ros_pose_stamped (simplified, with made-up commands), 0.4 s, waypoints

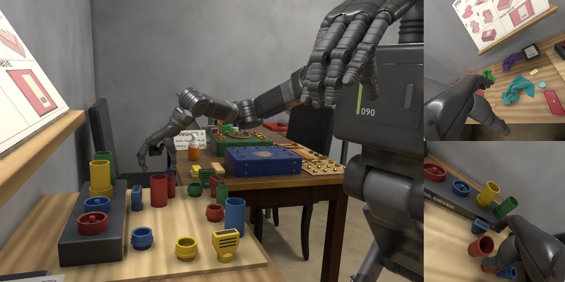R 439 -466 135, 0 0 -100, 87 -50 0, 68, tips 15 5 125, 24 88 126, 6 89 125, -10 40 66, -22 39 60. L 467 160 406, 0 0 -100, -100 0 0, 96, tips 15 12 123, 21 -106 124, 4 -106 125, -13 -107 122, -28 -104 102. Base. Camera 821 406 434, -54 -81 -22, -84 55 2
right_pose: {position: {x: 0.4389, y: -0.4657, z: 0.1355}, orientation: {x: 0.866, y: 0.501, z: 0.001, w: 0.000}}
right_gripper: {position: 0.0683}
right_thumb: {thumb_x: 0.0151, thumb_y: 0.0052, thumb_z: 0.1245}
right_index: {index_x: 0.0239, index_y: 0.0884, index_z: 0.1257}
right_middle: {middle_x: 0.0063, middle_y: 0.0887, middle_z: 0.1255}
right_ring: {ring_x: -0.0102, ring_y: 0.0400, ring_z: 0.0660}
right_little: {little_x: -0.0216, little_y: 0.0386, little_z: 0.0595}
left_pose: {position: {x: 0.4667, y: 0.1597, z: 0.4060}, orientation: {x: -0.707, y: 0.707, z: 0.000, w: 0.000}}
left_gripper: {position: 0.0960}
left_thumb: {thumb_x: 0.0151, thumb_y: 0.0120, thumb_z: 0.1231}
left_index: {index_x: 0.0211, index_y: -0.1057, index_z: 0.1242}
left_middle: {middle_x: 0.0040, middle_y: -0.1062, middle_z: 0.1253}
left_ring: {ring_x: -0.0125, ring_y: -0.1069, ring_z: 0.1216}
left_little: {little_x: -0.0281, little_y: -0.1044, little_z: 0.1022}
base: {forward: 0.0000, left: 0.0000, turn_left: 0.000}

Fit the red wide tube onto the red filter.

right_pose: {position: {x: 0.4380, y: -0.4647, z: 0.1229}, orientation: {x: 0.865, y: 0.501, z: 0.000, w: 0.000}}
right_gripper: {position: 0.0685}
right_thumb: {thumb_x: 0.0150, thumb_y: 0.0056, thumb_z: 0.1245}
right_index: {index_x: 0.0238, index_y: 0.0886, index_z: 0.1257}
right_middle: {middle_x: 0.0062, middle_y: 0.0890, middle_z: 0.1255}
right_ring: {ring_x: -0.0102, ring_y: 0.0399, ring_z: 0.0660}
right_little: {little_x: -0.0213, little_y: 0.0386, little_z: 0.0595}
left_pose: {position: {x: 0.4672, y: 0.1596, z: 0.4059}, orientation: {x: -0.707, y: 0.707, z: 0.000, w: 0.000}}
base: {forward: 0.0002, left: 0.0000, turn_left: 0.000}
